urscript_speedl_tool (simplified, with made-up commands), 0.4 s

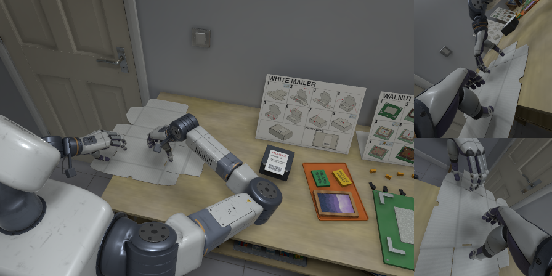R -159 854 744, -5 100 5, -77 -7 63, 84, tips 15 -5 124, 21 95 125, 4 95 125, -12 95 121, -28 98 106. L -320 839 721, 30 89 35, -81 43 -39, 60, tips 15 -10 124, 21 -84 125, 4 -85 125, -13 -85 122, -28 -87 109. Base. Camera 894, 1 72 69, 100 -2 0

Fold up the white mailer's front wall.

right: speedl(in_tool([0.039, 0.144, 0.010, 0.11, 0.01, -0.15]), a=5)
right: rq_move(43)
right: set_thumb([0.000, 0.004, 0.001])
right: set_index([0.000, 0.000, 0.001])
right: set_middle([0.000, -0.003, 0.000])
right: set_ring([0.000, 0.000, 0.000])
right: set_little([-0.001, -0.003, 0.003])
left: speedl(in_tool([0.087, 0.066, -0.012, 0.11, -0.08, -0.04]), a=5)
left: rq_move(96)
left: set_thumb([0.000, 0.000, 0.000])
left: set_index([0.000, 0.000, 0.000])
left: set_middle([0.000, 0.000, 0.000])
left: set_ring([0.000, 0.000, 0.000])
left: set_little([0.000, 0.000, 0.000])
set_base([0.000, 0.000, 0.000])
